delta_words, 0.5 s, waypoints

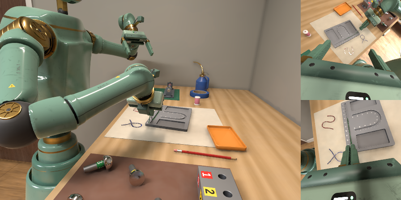R 6 247 651, 17 71 68, 97 1 -26, 2. L -46 48 905, 35 68 -64, -86 -3 -51, 110. Camera 309, 1 29 96, 100 -2 0

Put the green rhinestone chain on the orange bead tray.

R right 30 up 134 away 59 tipnear 3 cw 15 open 3 L right 0
